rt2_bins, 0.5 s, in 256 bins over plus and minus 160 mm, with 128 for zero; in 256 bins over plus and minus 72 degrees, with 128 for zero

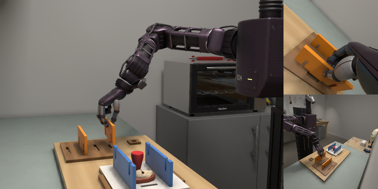R 509 -159 109, 1 0 -100, 99 11 1, 4, tips 13 32 105, 20 49 105, 5 49 105, -8 34 51, -18 33 46. Base. Camera 637 905 356, -21 -97 -14, -98 22 0

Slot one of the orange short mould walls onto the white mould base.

0 128 128 144 128 128 128 255 128 128 128 128 128 128 128 128 128 128 129 127 128 129 127 128 128 128
